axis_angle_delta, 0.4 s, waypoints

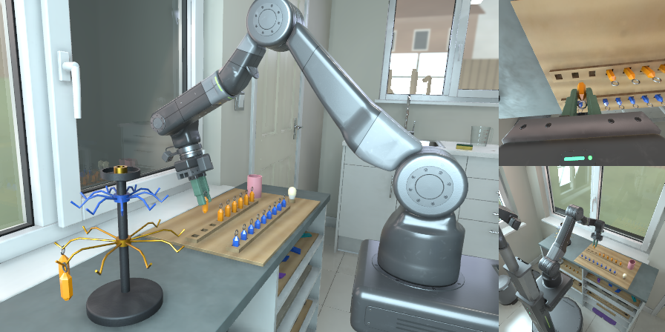R 587 -102 101, -34 2 -94, -7 -100 0, 16. Base. Camera 153 710 381, 35 -92 -19, -93 -36 3

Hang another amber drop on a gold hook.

position: 5.9 15.4 2.5; rotation: -0.01 -0.03 -1.00 2.1; gripper: 0.0
base: 0.0 0.0 0.0
